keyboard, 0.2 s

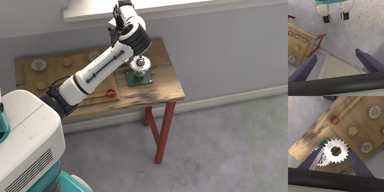R -6 1219 1135, -1 100 0, -81 0 59, 83. L -575 1009 755, 0 100 0, -61 0 -79, 128. Camera 1403, 6 80 60, 100 -7 0

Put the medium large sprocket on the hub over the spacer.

R> d46 f1 w9 e2 x13
